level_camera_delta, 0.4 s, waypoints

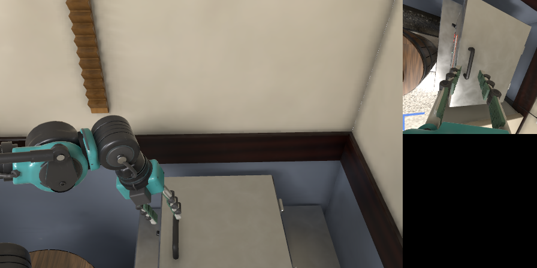R -76 731 576, 28 95 14, 96 -29 3, 44. Camera 1107, 1 65 76, 100 -1 0

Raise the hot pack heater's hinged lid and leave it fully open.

R520572507499499499500
